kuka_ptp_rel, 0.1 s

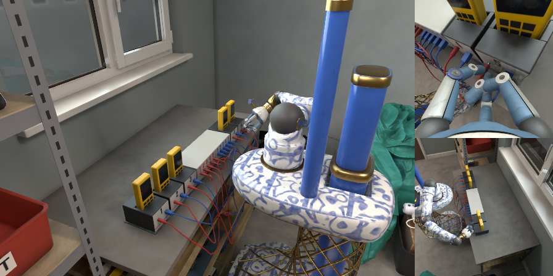R joints 108 104 88 69 133 -82 -132, 358 -401 814, 56 59 -57, 15 -76 -64, 11, tips 0 -6 143, -18 -10 95, -5 12 146. Torso joints 528. Base. Camera -128 922 1501, 42 -78 -47, -89 -46 -4

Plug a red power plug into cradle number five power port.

GRIP(12.8)
